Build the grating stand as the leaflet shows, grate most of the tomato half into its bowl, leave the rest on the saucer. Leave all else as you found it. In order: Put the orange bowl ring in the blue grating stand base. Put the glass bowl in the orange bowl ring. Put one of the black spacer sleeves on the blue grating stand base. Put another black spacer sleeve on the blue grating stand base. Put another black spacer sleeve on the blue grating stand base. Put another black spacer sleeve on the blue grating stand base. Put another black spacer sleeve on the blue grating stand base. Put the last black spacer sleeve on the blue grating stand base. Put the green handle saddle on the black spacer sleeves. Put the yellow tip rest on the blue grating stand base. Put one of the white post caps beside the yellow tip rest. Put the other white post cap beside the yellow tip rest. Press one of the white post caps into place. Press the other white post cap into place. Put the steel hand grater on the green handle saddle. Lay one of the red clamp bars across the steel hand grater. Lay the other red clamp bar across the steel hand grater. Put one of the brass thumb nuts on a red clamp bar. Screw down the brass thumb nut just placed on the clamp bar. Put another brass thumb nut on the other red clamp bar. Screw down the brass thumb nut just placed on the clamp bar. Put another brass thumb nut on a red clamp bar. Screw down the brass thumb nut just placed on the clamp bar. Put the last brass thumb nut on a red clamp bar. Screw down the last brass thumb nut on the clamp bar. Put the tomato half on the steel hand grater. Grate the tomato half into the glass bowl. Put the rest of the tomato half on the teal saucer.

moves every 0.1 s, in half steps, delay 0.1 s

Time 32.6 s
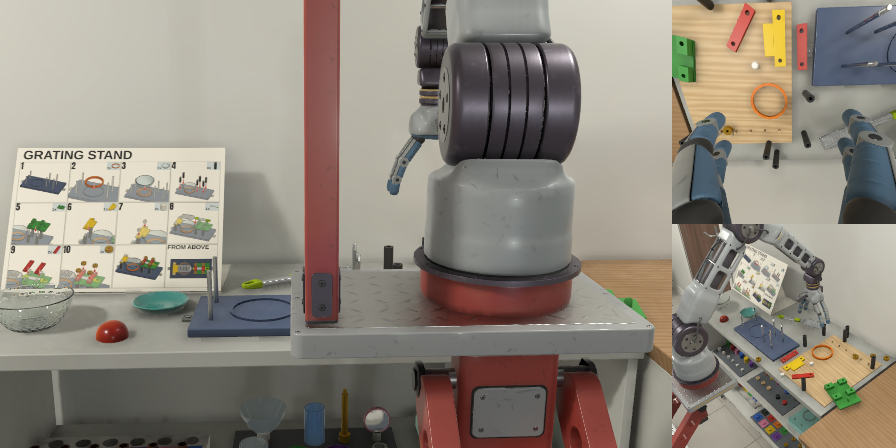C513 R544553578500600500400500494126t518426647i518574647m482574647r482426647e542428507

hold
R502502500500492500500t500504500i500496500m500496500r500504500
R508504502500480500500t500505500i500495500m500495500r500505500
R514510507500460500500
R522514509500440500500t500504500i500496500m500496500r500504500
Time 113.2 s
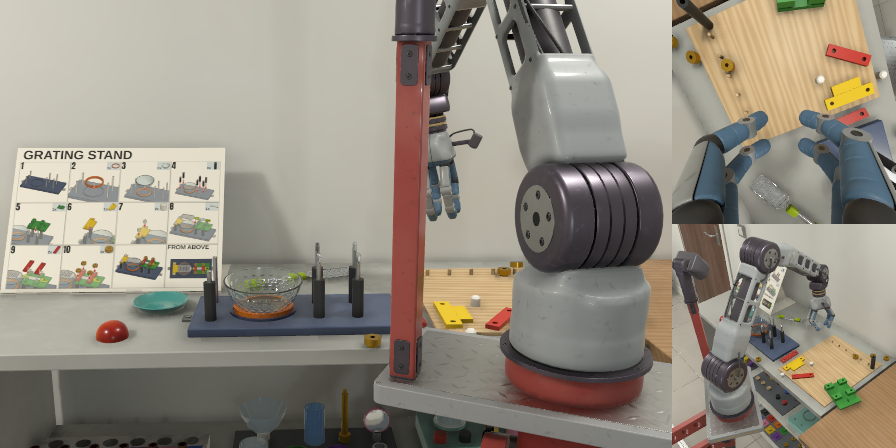C513 R556565586516598494470499405034t519475647i518525646m482525646r482475646e560453512

R606498547504510508500
R606498547504510508500
R606498549506510510500
R606500549506510510500
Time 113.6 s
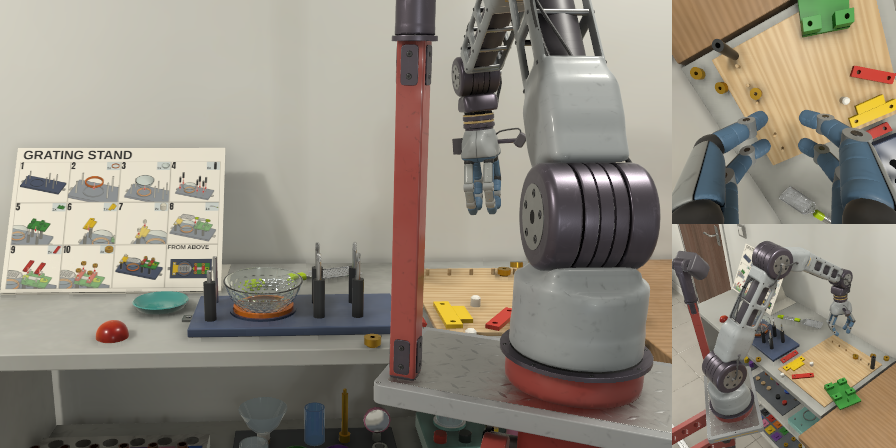C513 R578565596509599495463499407034t519475647i518525646m482525646r482475646e571456517

R606498547506508508500
R602508545504508508500
R596520545504508508500
R580546538504508506500
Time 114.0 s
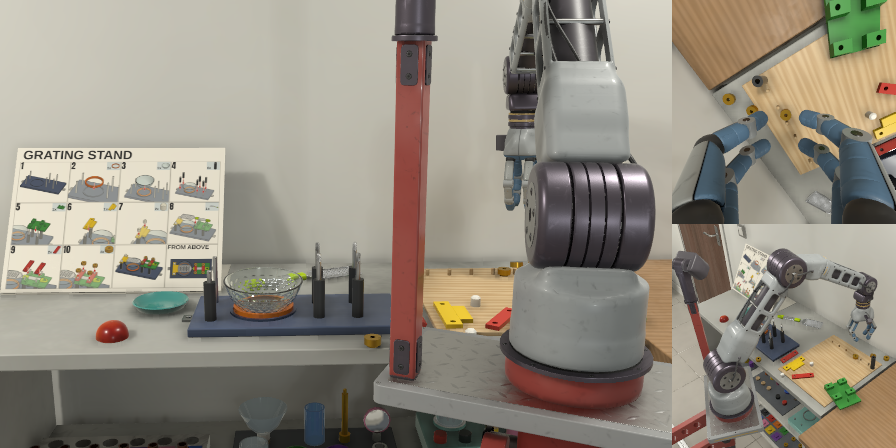C513 R596566604503600497458499409034t519475647i518525646m482525646r482475646e579460522

R561564527504506504500
R533570516502504502500
R516556507
R502536502
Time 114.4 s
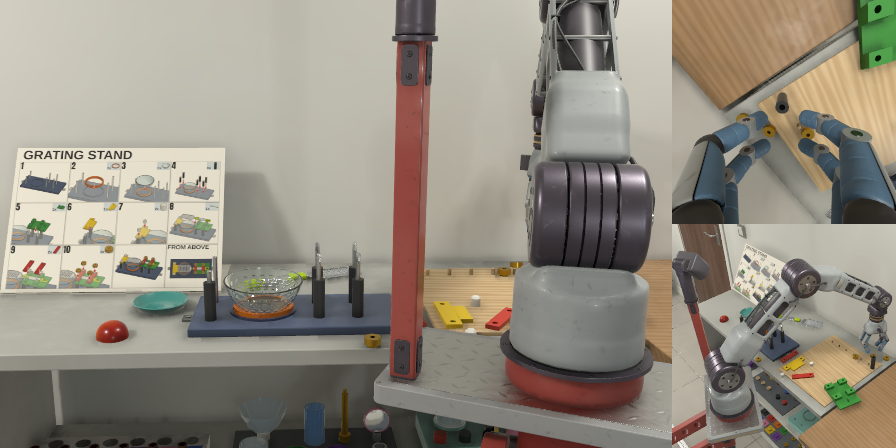C513 R607578609500600499455499411034t519475647i518525646m482525646r482475646e588469529

R500518500
R500506500
R500502500
hold
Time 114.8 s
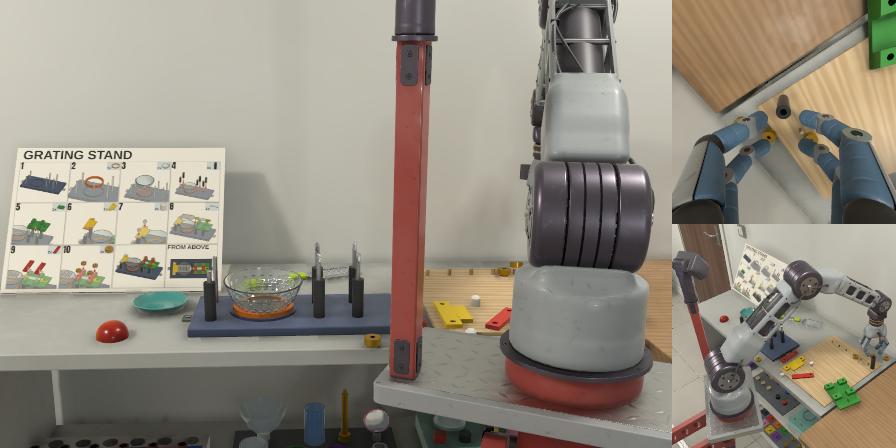C513 R607581609500600499455499411034t519475647i518525646m482525646r482475646e588471531

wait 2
R500512500
R498522500
R498530500
R500528500
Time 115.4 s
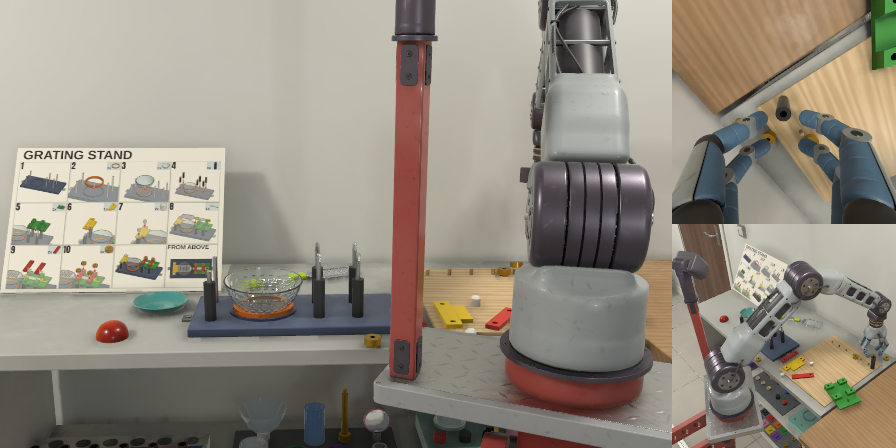C513 R607584609500600499455499411034t519475647i518525646m482525646r482475646e588472532

R500528500
R500526498
R500516500
hold
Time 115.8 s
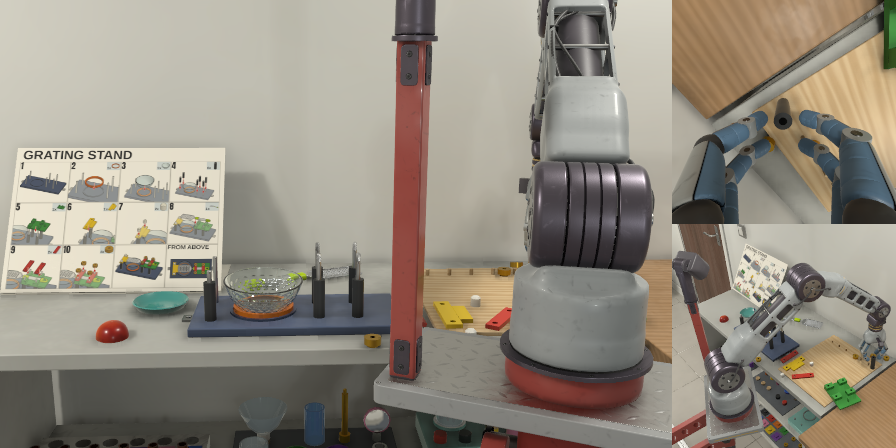C513 R607589609500600499455499411034t519475647i518525646m482525646r482475646e589474534

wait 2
Rt500502500i500499500m500499500r500501500
Rt500505500i500495500m500495500r500505500
Rt500508500i500492500m500492500r500508500
Rt500510500i500489500m500489500r500511500
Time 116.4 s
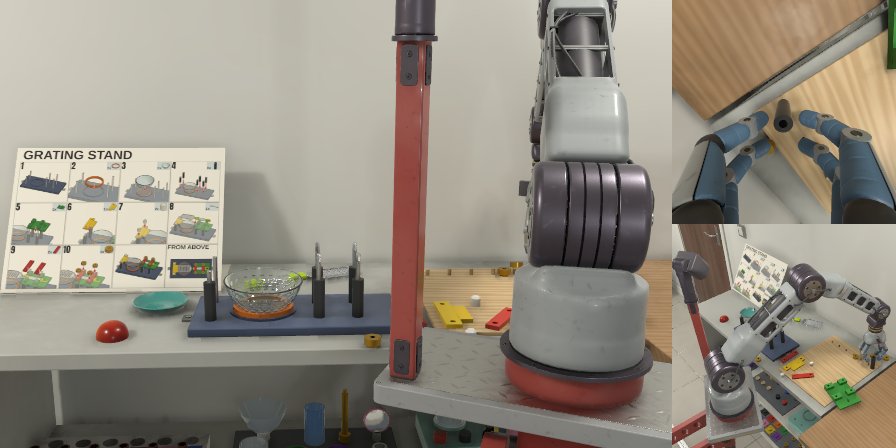C513 R607590610500600499455499411029t519478647i518523646m482522646r482478646e589475534

Rt500503499i500495499m500495499r500505499
Rt500512496i500483494m500483494r500517494
Rt500521490i500471485m500473485r500527485
Rt500527486i500465479m500467480r500533480
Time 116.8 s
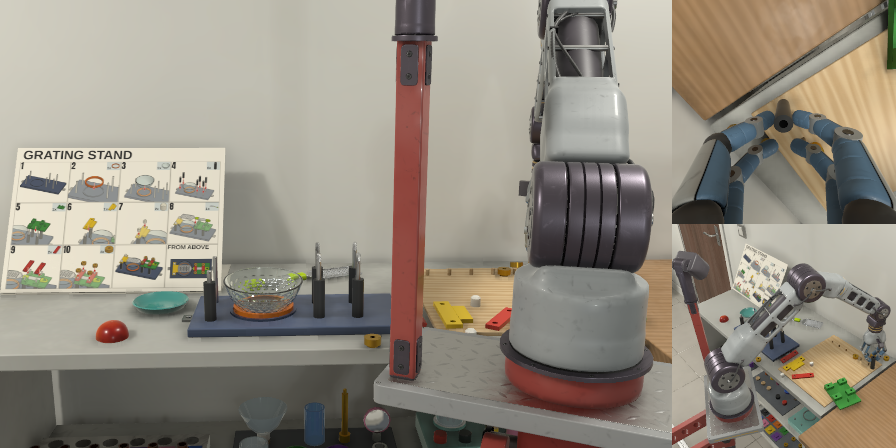C513 R607590610500600499455499411016t519483646i518516646m482513645r482487645e589475534

R498496500t500525487i500466480m500476485r500524485
R494480498t500525487i500465480m500476486r500524486
R484460495t500523489i500468483m500479488r500521488
R457452486t500516493i500476489m500487494r500513494
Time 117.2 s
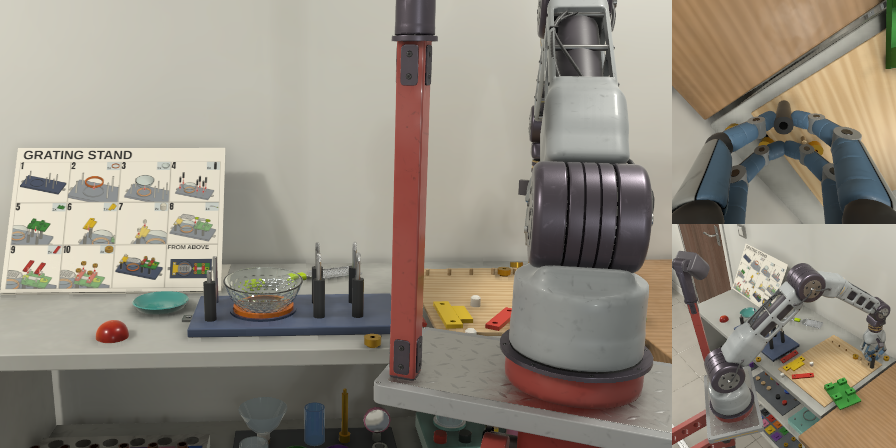C513 R606589609500600499455499411013t519486645i518515645m482505641r482495641e588474533

R427458477t500511496i500484494m500494498r500506498
R403468469
R391480467
R386486465
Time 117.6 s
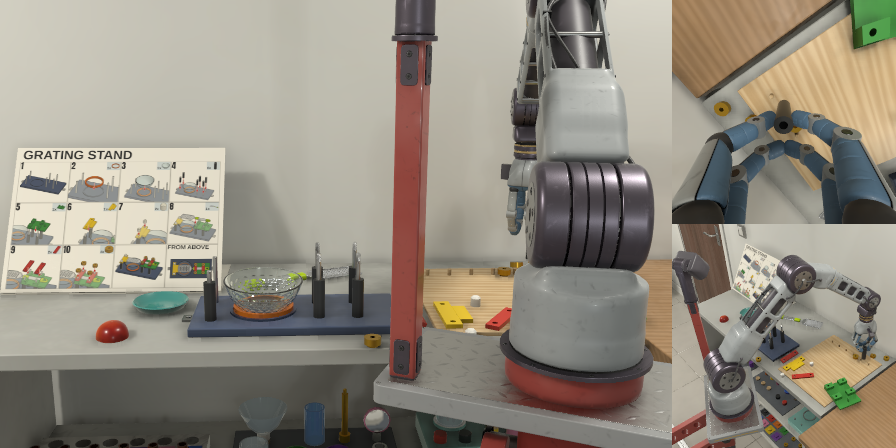C513 R591580604500600499455499411014t519485646i518515646m482506643r482494643e578464526

R386488465
R386488465
R386488465
R386486465
